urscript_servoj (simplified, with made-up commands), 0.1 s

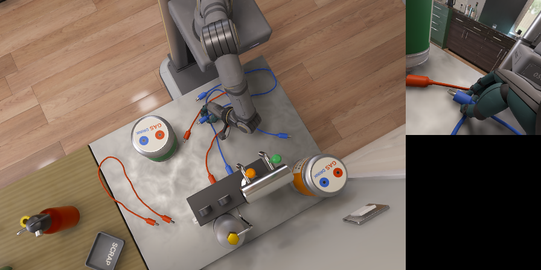R joints 29 47 21 108 135 -76 23, 324 -166 15, -3 -40 -91, -99 -11 8, 14, tips 13 23 105, 18 51 106, 4 47 105. Torso joints 548. Base. Camera 553 -296 1146, -15 8 -99, 46 89 0
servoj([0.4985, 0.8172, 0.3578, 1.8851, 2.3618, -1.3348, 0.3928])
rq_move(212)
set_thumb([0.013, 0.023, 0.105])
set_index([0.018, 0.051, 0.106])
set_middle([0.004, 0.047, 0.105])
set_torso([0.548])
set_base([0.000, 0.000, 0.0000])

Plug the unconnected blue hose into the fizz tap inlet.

servoj([0.4973, 0.8218, 0.3565, 1.8829, 2.3598, -1.3295, 0.3963])
rq_move(255)
set_thumb([0.014, 0.043, 0.099])
set_index([0.017, 0.039, 0.101])
set_middle([0.004, 0.042, 0.102])
set_base([0.000, 0.000, 0.0003])
